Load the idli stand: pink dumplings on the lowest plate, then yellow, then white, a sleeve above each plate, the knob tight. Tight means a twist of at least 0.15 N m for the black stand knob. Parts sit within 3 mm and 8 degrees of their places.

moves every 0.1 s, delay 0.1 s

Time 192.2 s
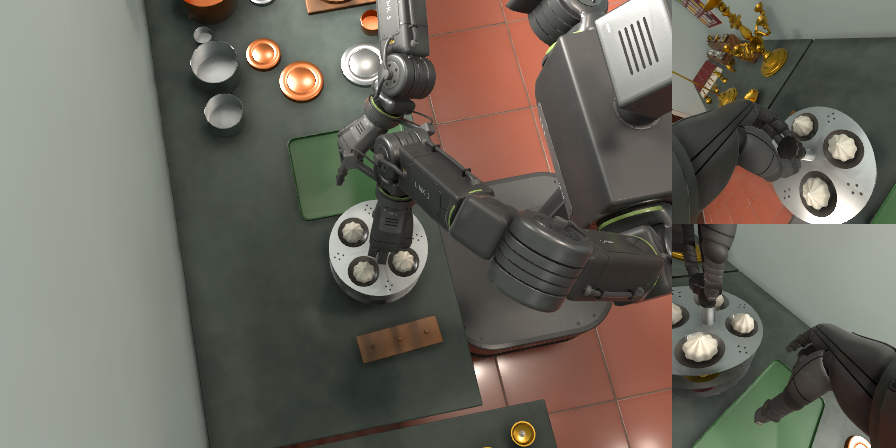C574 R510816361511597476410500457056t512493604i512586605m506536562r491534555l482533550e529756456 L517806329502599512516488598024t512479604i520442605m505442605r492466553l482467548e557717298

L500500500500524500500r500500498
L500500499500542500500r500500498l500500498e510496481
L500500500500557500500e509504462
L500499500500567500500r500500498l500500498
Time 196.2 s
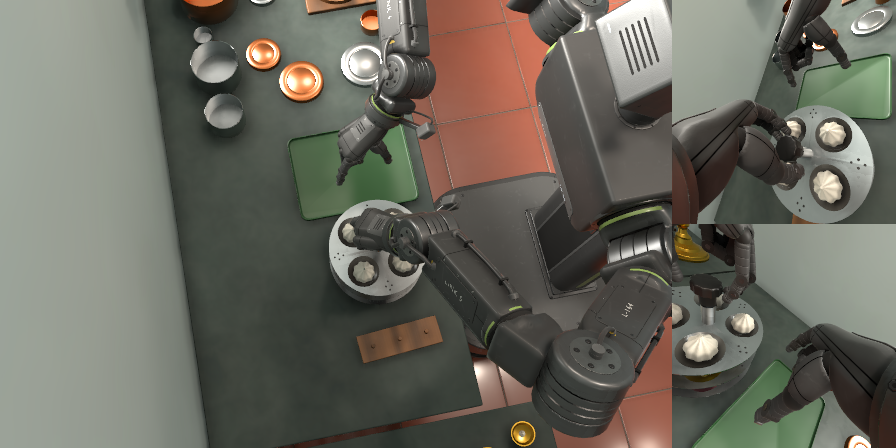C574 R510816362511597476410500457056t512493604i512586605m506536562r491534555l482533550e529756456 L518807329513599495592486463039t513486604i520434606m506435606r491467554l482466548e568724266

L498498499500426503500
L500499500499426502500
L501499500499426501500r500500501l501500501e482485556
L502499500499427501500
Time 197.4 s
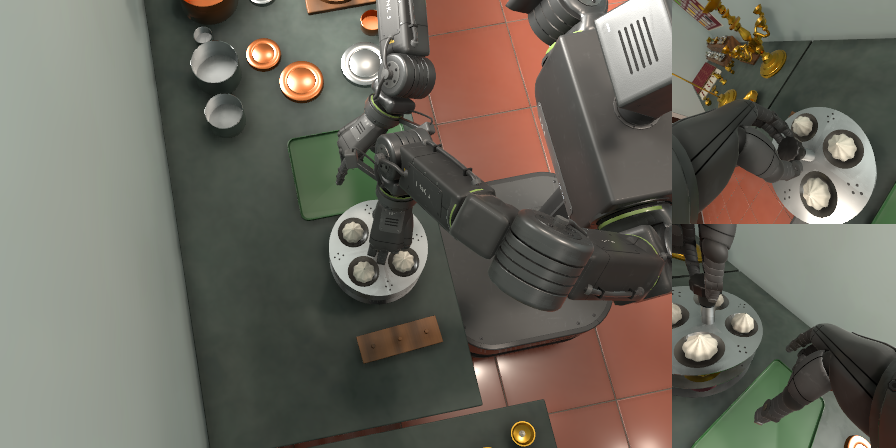C574 R510816361511597476410500457056t512493604i512586605m506536562r491534555l482533550e529756456 L517806329502599511516488598028t513481604i521441606m506441606r492466556l482467550e558717298

Lt500498500i499505499m500503499
L501500501t501490498i499508498m499506498r500500498l500500499
Lt501483495i498513497m499510497l501500498
Lt502480494i498514496m499512496r500500497
L501500500500501500500l501499498
L501500500500510500500r500500498l501500498
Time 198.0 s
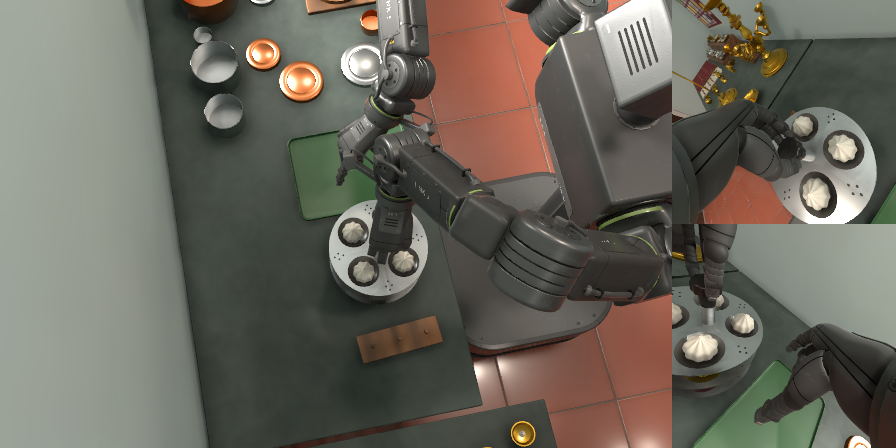C574 R510816361511597476410500457056t512493604i512586605m506536562r491534555l482533550e529756456 L517806329502599512516488598024t513479604i521443606m505443605r492467553l482467548e558717298

L501500500500523500500r500500498l500500498e505496493
L501500500500541500500m500510496r500500498l500500498
L501500501501556500500e509503464
L501500501501566500500t501480494r500500498l500499498
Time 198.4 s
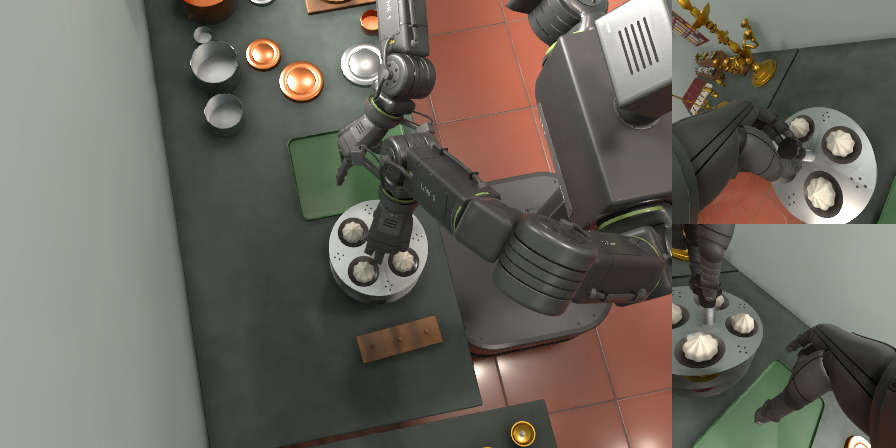C574 R510816361511597476410500457056t512493604i512586605m506536562r491534555l482533550e529756456 L517806329505599510543488590024t513479604i521443606m505443605r492467551l482467545e560716293

L501500501501571500500
L501500501500572500500
L502500501500573501500r500499498l500499499
L502500501500573501500e514533439
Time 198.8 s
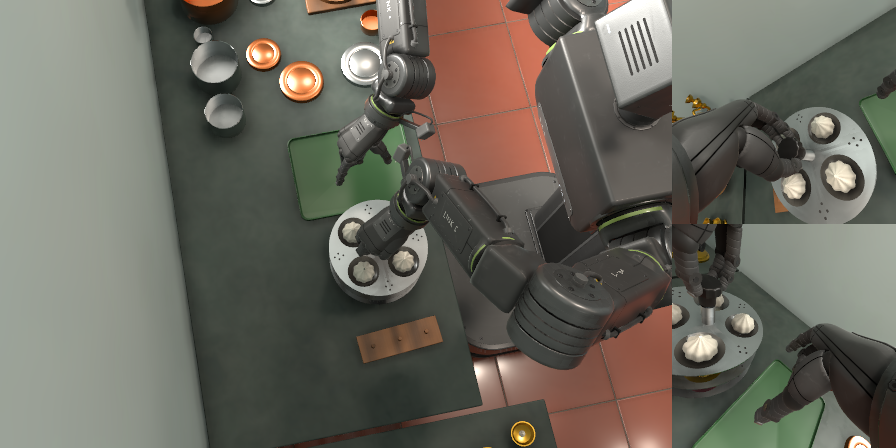C574 R510816361511597476410500457056t512493604i512586605m506536562r491534555l482533550e529756456 L516806329512599504593487534024t513479604i521443606m505443605r492467549l482466544e564720276

L502500501501573501500
L503500500501573500500
L502500500501573501500
L502500500501573501500t501481494r500499499
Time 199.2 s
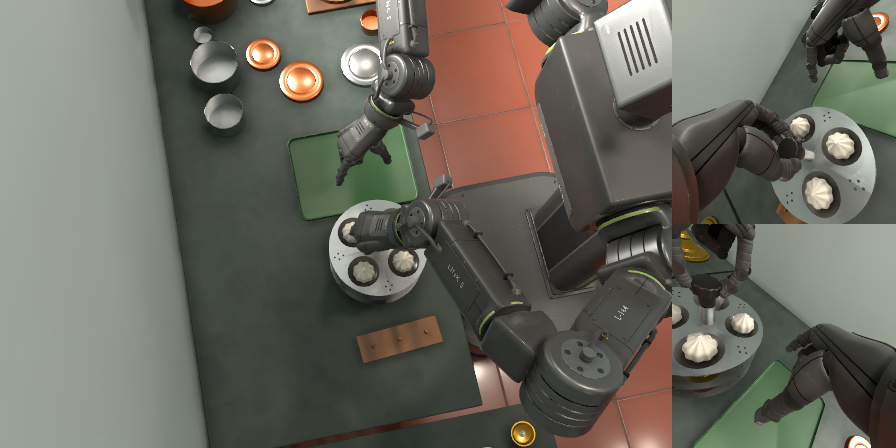C574 R510816361511597476410500457056t512493604i512586605m506536562r491534555l482533550e529756456 L517806329512599494589487456024t512479604i521443606m505443605r492466548l482465543e567732260

L502500499501573501500
L502500499502573500500
L502500499502574499500e476544500
L502500499502574499500
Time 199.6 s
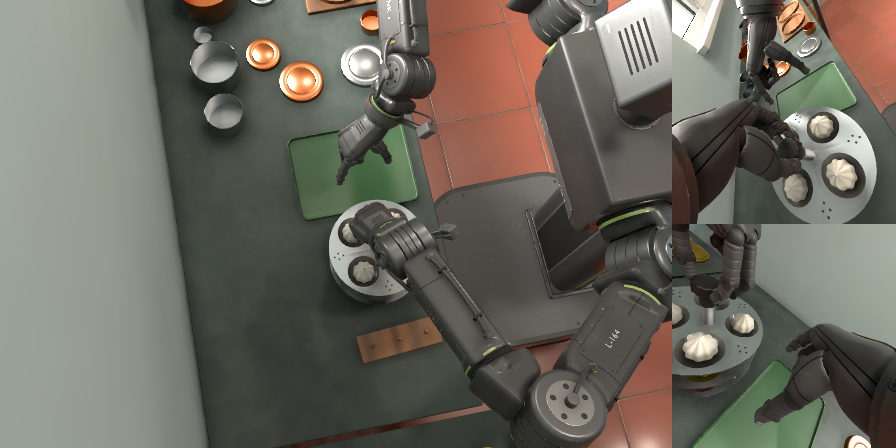C574 R510816362511597476410500457056t512493604i512586605m506536562r491534555l482533550e529756456 L517806329503599487530486406024t513479604i521443606m505443605r492465547l482465543e563747254

L502500499502573499500e469523521
L502500499501564499500e472513524
L502500499501552499500e477501525
L501500499500534499500
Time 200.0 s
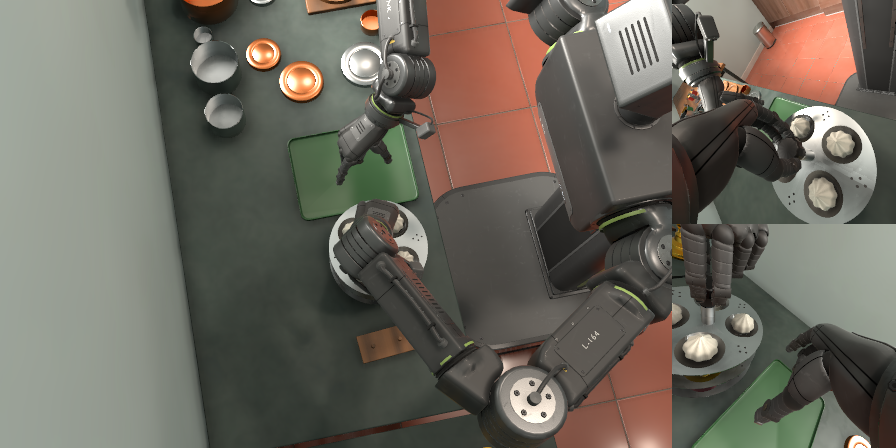C574 R510816361511597476410500457056t512493604i512586605m506536562r491534555l482533550e529756456 L517807329494599489456487411024t513479604i521443606m505443605r492465547l482465543e555752260

L501500499500518499500
hold
hold
hold
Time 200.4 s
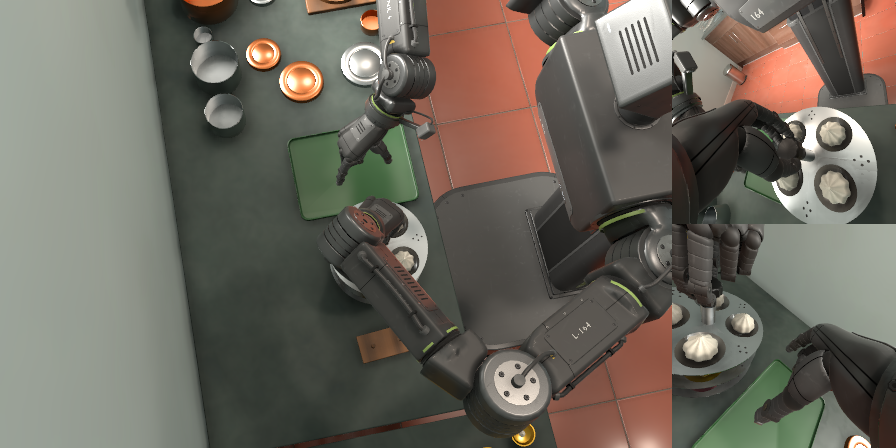C574 R510816361511597476410500457056t512493604i512586605m506536562r491534555l482533550e529756456 L517807329492599491438488423024t513479604i521443606m505443605r492465547l482465543e553752263

hold
L501500499500499500500t500489497i498508498m500506498r500499500
L501500499500496500500t500499500i500501500m500501500r500499500e501496500
L501500499500487500500t500501500i500499500m500499500r500501500
L500500500499475499500t500501500i500498500m500498500r500501500
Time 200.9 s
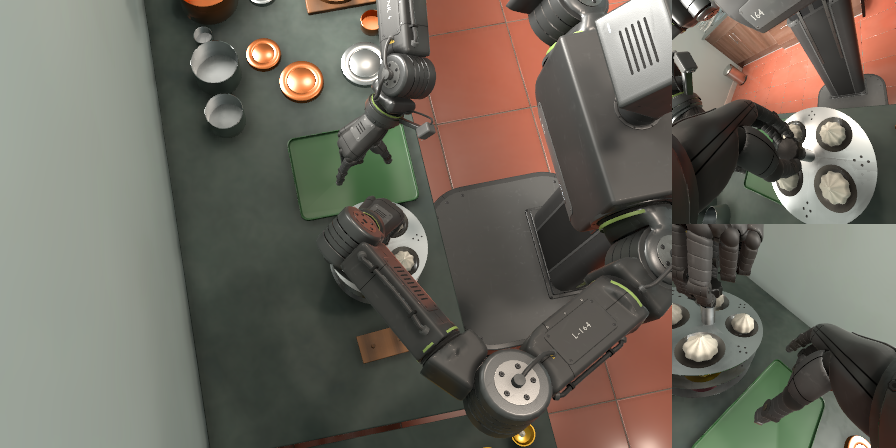C574 R510816361511597476410500457056t512493604i512586605m506536562r491534555l482533550e529756456 L517806329492599491441488420027t512481604i521442606m505441606r492465547l482465543e554751263

L500500500499457499500t500502500i500498500m500498500e518489485
L500500500500443500500t500502500i500498500m500498500
L500499500500433500500t500506500i499493500m500494500r500500502l500501502e530472483
L501498500501429501500t500505500i499493499r500501505l500501503
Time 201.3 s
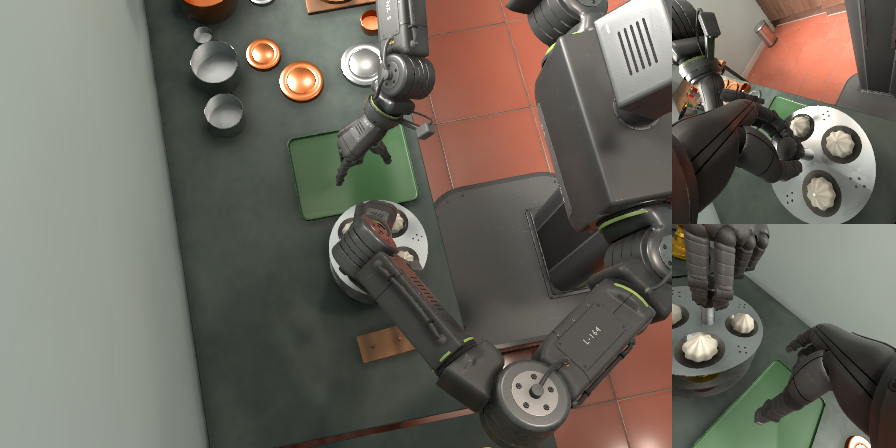C574 R510816361511597476410500457056t512493604i512586605m506536562r491534555l482533550e529757456 L516807329499599487491487401033t512483604i521437606m505437606r492465548l482465543e560746257

L501498500501428501500i499496499m500497500r500501504l501502503
L501498501502428501500i500500499l501501504e523447516
L501498501502429501500r500500502
L502498500502430500500i500501500e509456531
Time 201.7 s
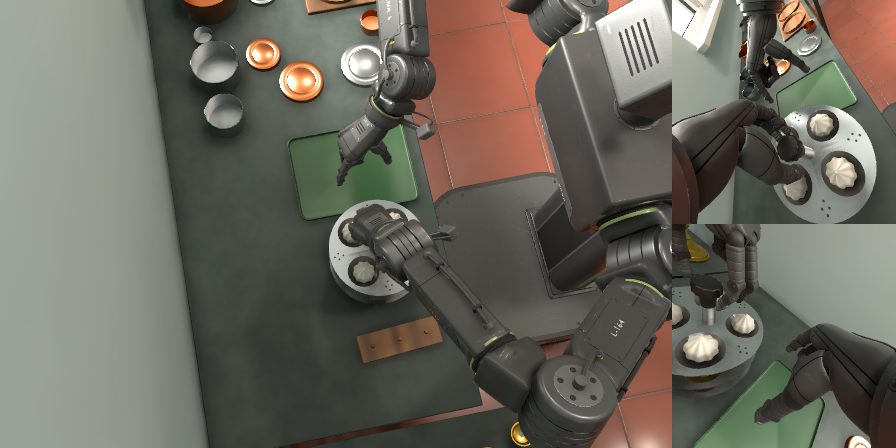C574 R510816361511597476410500457056t512493604i512586605m506536562r491534555l482533550e529756456 L517807329508599489565487425040t512487604i520434605m505434606r492466552l482467548e568730261

L502499500501429500500r500500502l500500502e496482521
L500499499501428501500e483503514
L498499499500427502500r500500502
L498498499500426503500
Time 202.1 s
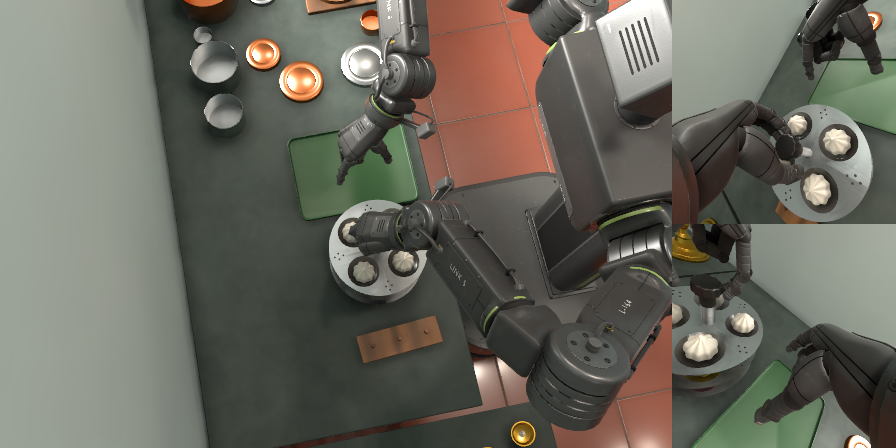C574 R510816361511597476410500457056t512493604i512586605m506536562r491534555l482533550e529756456 L517807329514599499599486492040t512487604i520435605m505434606r492466554l482467550e566725268

L500498500500426502500e478485549
L501498501499426501500e481482556
L502498500499427501500e486480562
L502499500499428500500e488486558
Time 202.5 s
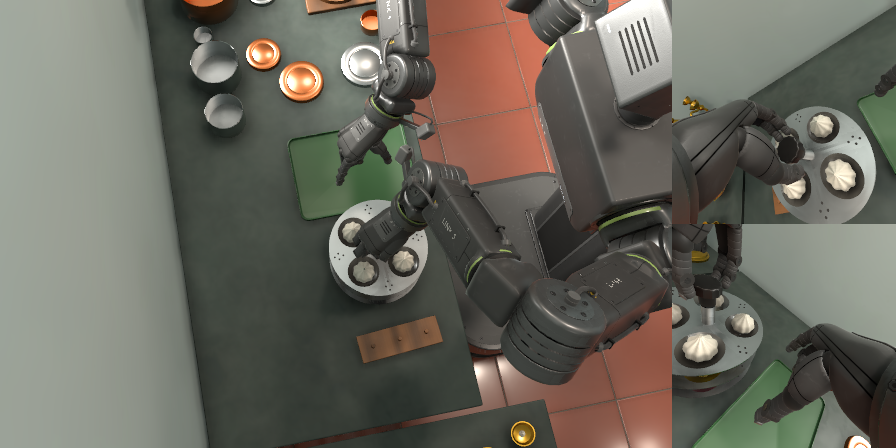C574 R510816361511597476410500457056t512493604i512586605m506536562r491534555l482533550e529756456 L517807329509599509574487566040t512487604i520435605m505434606r492466555l482467550e560720283

L502499499499437500500
L502499500499449500500t500498500i500502500m501503499e492497536
L502499500499467500500t500495500i500505500m501506499
Lm500505500
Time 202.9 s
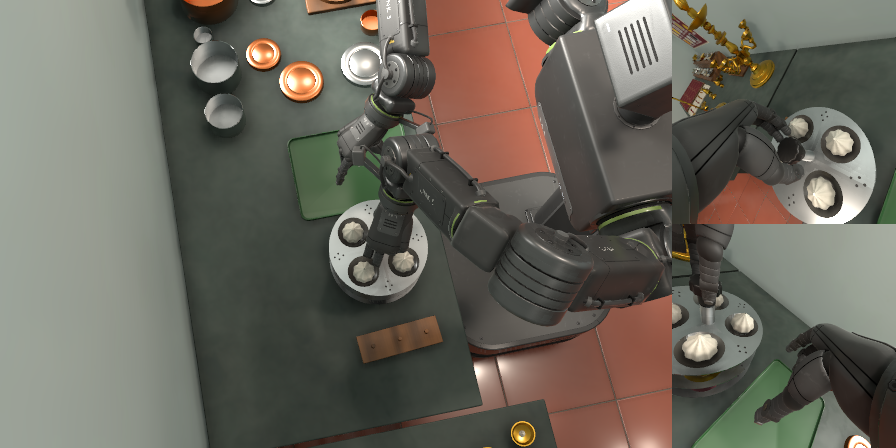C574 R510816362511597476410500457056t512493604i512586605m506536562r491534555l482533550e529756456 L516806329503599512526488596038t512486604i520436605m505436605r492466555l482467550e558718294

L502499500500493500500t500495500i500505500m500504500
Lt500496500i500504500m500504500
Lt500496500i500504500m500501500
Lt500496500i500499500
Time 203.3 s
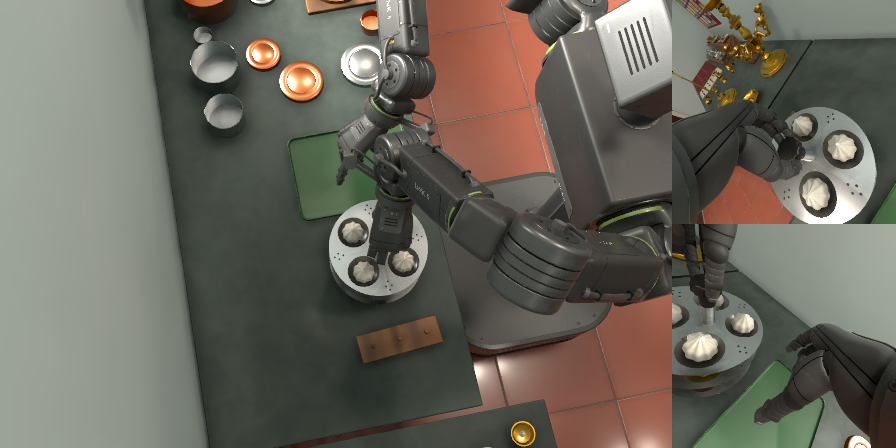C574 R510816361511597476410500457056t512493604i512586605m506536562r491534555l482533550e529756456 L517806329502599512516488598027t512480605i520441605m505440605r492466555l482467550e557718298

Lt501494499i499502500m500503499
Lt501486496i499507498m500508497r500500498l500500498
Lt502480494i498511497m499511496
L501500499500501500500r500500497l501500498
L501500499500510500500t502481494i499511498m499511497l501500498
L501500499500522500500r500500498
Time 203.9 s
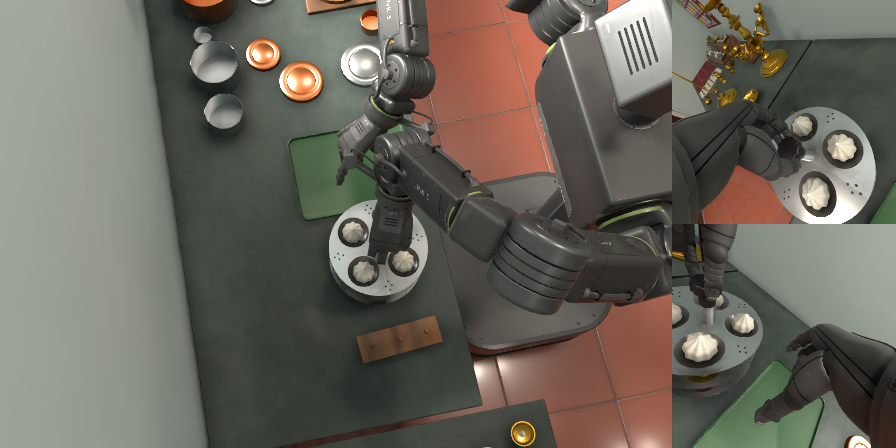C574 R510816362511597476410500457056t512493604i512586605m506536562r491534555l482533550e529756456 L517806329502599512518488598024t513478604i520442605m505442605r492466552l483467547e557718297

L501500500500540500500r500500498l500500498e509496483
L500500500500556500500
L500500500500566500500t501480494i498510497r499500498l500500498e515499462
L501500500501571500500
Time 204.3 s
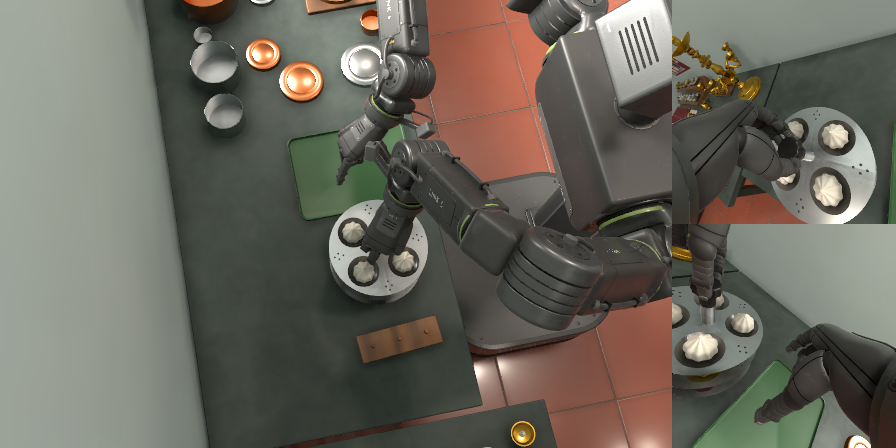C574 R510816362511597476410500457056t512493604i512586605m506536562r491534555l482533550e529756456 L517806329508599509565488575024t513479604i520443605m504442605r492467550l483467545e561717290

L501500501501572500500
L502500501500573500500r500499498l500499499e513526437
L502500501500573501500e512536436
L502500500500573501500e511543439
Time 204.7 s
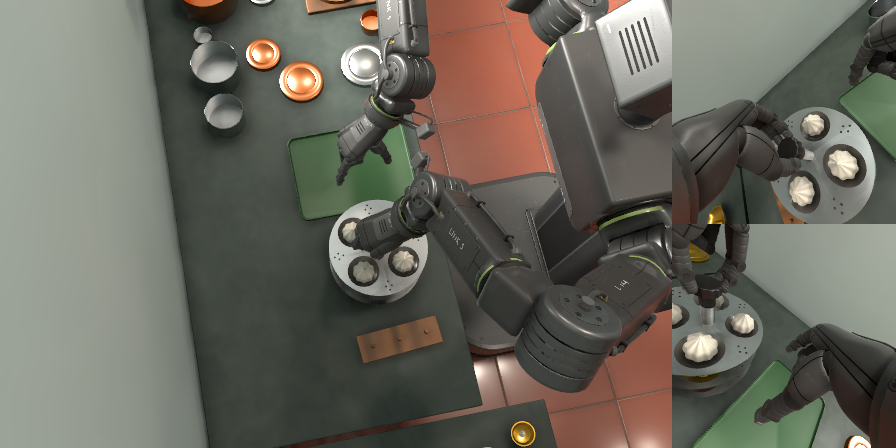C574 R510816361511597476410500457056t512493604i512586605m506536562r491534555l482533550e529756456 L517806329513599500599487505024t513479604i520443605m504442605r492466548l482466544e565723271

L502500500501573501500
L502500500501573500500r500499499l500499499
L502501500501573500500
L502501500501573500500
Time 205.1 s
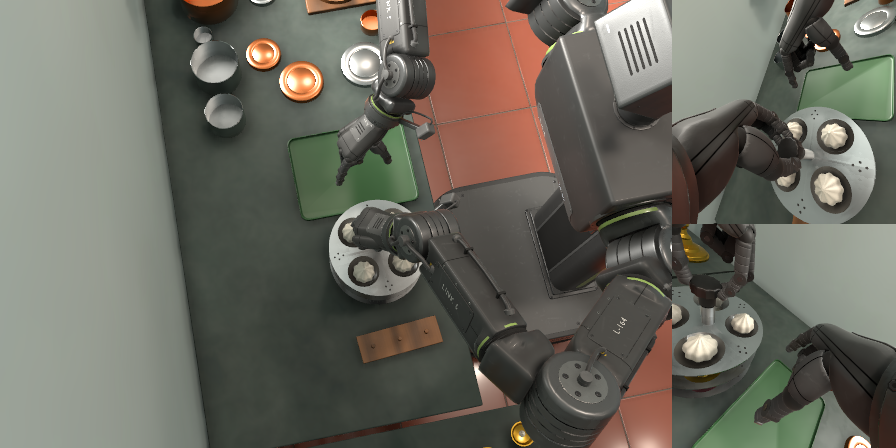C574 R510816361511597476410500457056t512493604i512586605m506536562r491534555l482533550e529756456 L517806329509599490571487431024t513479604i520442605m504442605r492465547l482465543e567736257

L501501499501573500500
L502500499502573500500e476544501
L502500499502574499500t499480493i499511497r500499500e472534512
L502500500502573498500e469522522
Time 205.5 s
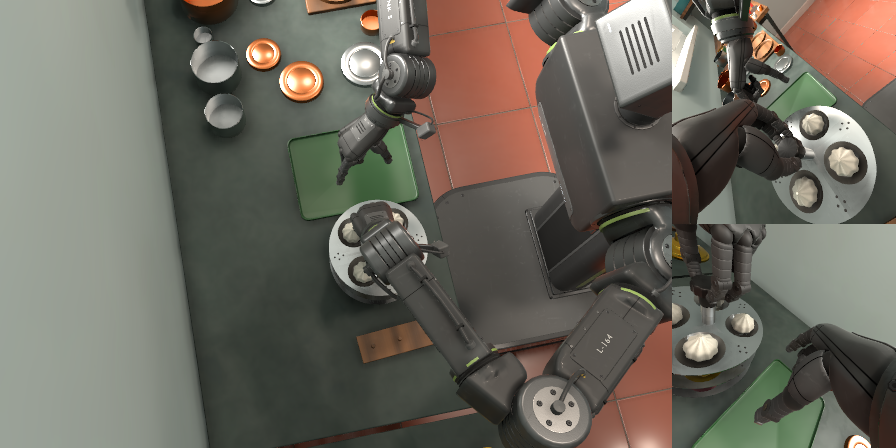C574 R510816362511597476410500457056t512493604i512586605m506536562r491534555l482533550e529756456 L517806329499599487500487401024t513478604i520442605m504442605r492465547l482465543e561750255

L502501500501564498500e471512526
L502500500501552499500e477501525
L502500500501534499500
L502500500500518499500
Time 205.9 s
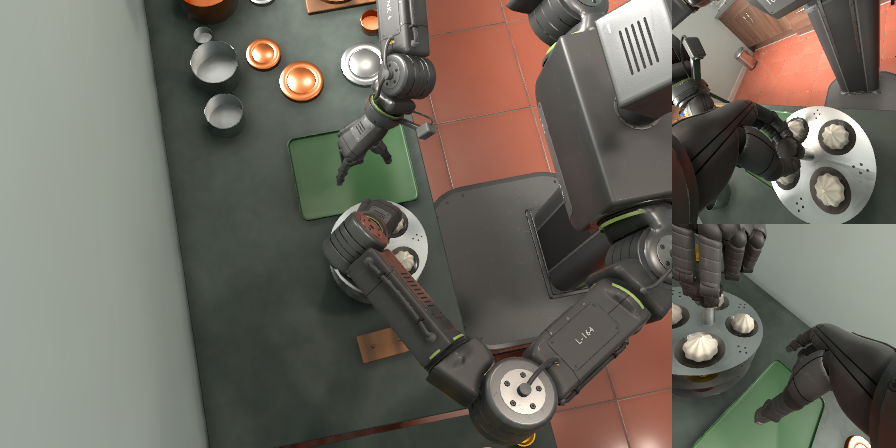C574 R510816361511597476410500457056t512493604i512586605m506536562r491534555l482533550e529756456 L517807329492599491443488419024t512478604i520442605m504442605r492464547l482465543e554752262

hold
hold
hold
hold
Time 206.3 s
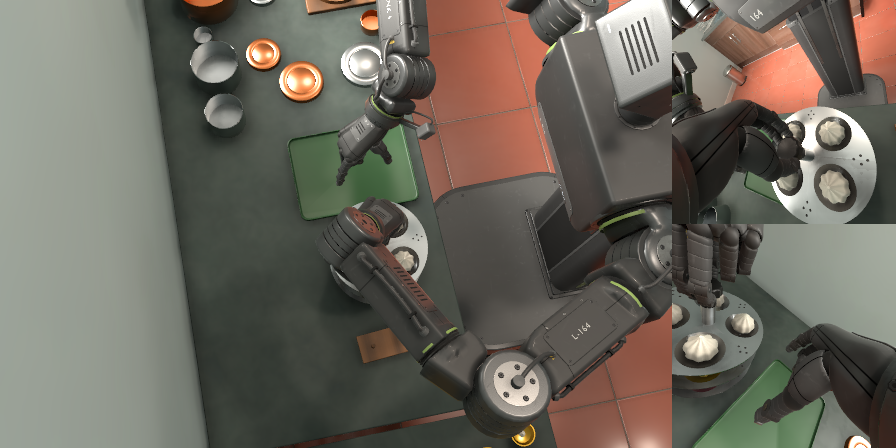C574 R510816361511597476410500457056t512493604i512586605m506536562r491534555l482533550e529756456 L517807329492599491438488423024t512478604i520442605m504442605r492464547l482465543e553752263

L501500500499499499500t500489497i499506498m501506498
L501501500499496499500t500499500i500501500m500501500
L501501500499487499500t500501500i500499500m500499500e504496497
L501501500500475500500t500501500i500498500m499499500
L500500500500457500500t500501500i500498500m500498500e518488485
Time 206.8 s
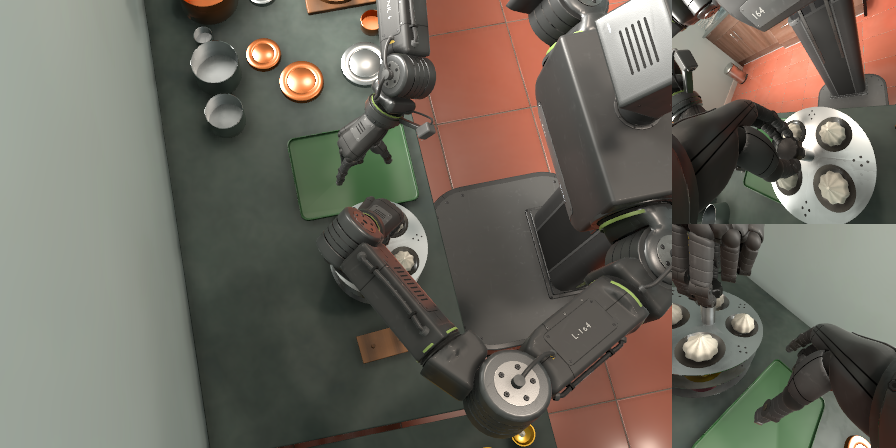C574 R510816361511597476410500457056t512493604i512586605m506536562r491534555l482533550e529756456 L517807329493599490443488419027t512480604i521441605m504440605r492464547l482465543e554751262

L501500500500443500500t500502500i500498500m500498500
L501498500500433500500t501506500i499494500m500494500r500501502l500501502e529472484
L501498500501429500500i499494500m501495500r500502505l500501503
L501498501501428500500i499496500m501497500r500500504l501502503
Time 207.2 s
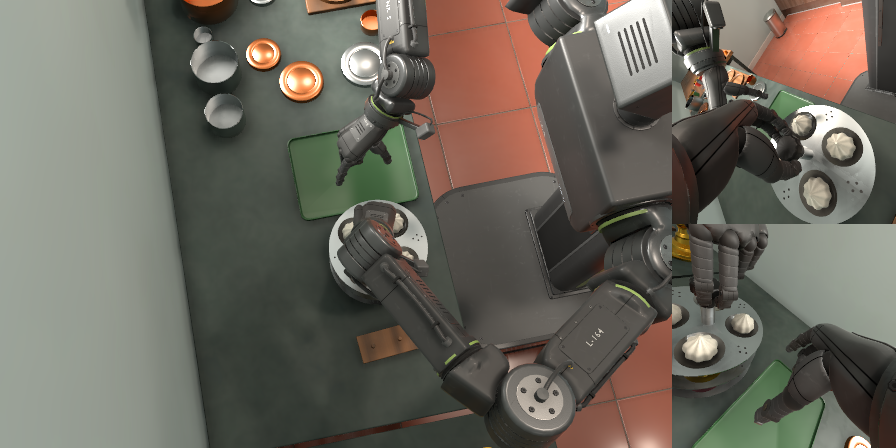C574 R510816361511597476410500457056t512493604i512586605m506536562r491534555l482533550e529756456 L517807329500599486501486401036t512484604i520436605m504436605r492465548l482466544e563743256

L501498501502428500500i500501500m501500500r500500502l501501504e521448516
L501498501502429501500r500500502e516443529
L501498501502430501500i500501500l500500503e507459528
L501499500501429501500e495482521
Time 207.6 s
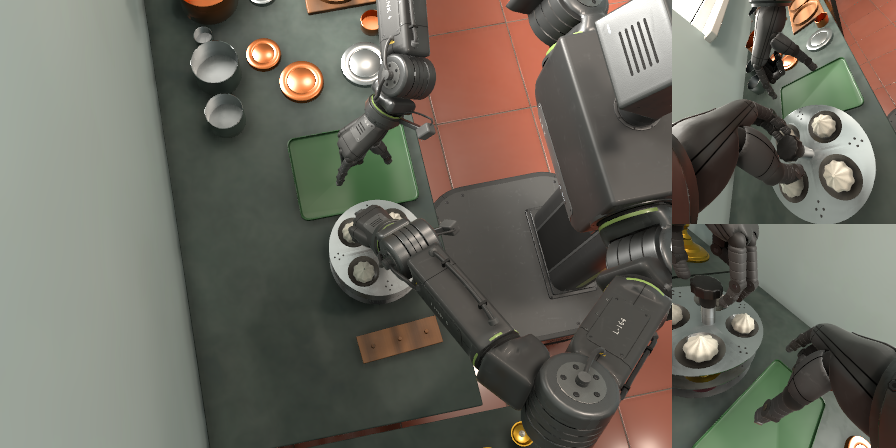C574 R510816361511597476410500457056t512493604i512586605m506536562r491534555l482533550e529756456 L517807329509599490572487432039t512486604i520435605m505434605r492465552l482467548e569727263

L500499500501428501500r500500502
L498498499501427502500
L498498499500426502500
L500498500499426502500r500500501e479485550
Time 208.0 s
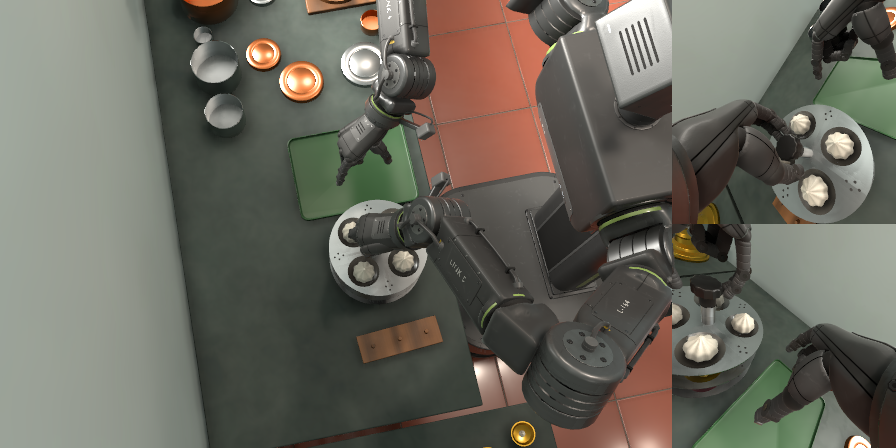C574 R510816361511597477410500457056t512493604i512586605m506536562r491534555l482533550e529756456 L517807329513599501599487502039t512486604i520435605m505435605r492466554l482467550e564723271

L501499500499426501500r500501501e481484556
L502499500499427501500
L502499500499428500500e483494550
L503499500499437500500e488494546
